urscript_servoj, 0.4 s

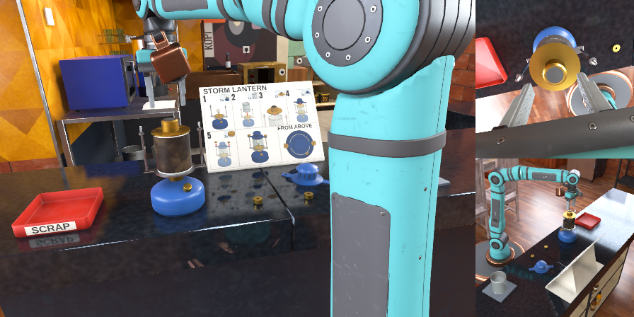R joints -3 0 87 0 93 -155, 654 33 1084, 0 0 -100, -36 -93 0, 62. Camera -83 282 1224, 80 -48 -36, -53 -85 -3
servoj([-0.0558, 0.0024, 1.5118, 0.0018, 1.6251, -2.7139])
rq_move(110)

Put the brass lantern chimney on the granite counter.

servoj([-0.0563, -0.0061, 1.6135, 0.0019, 1.5327, -2.7135])
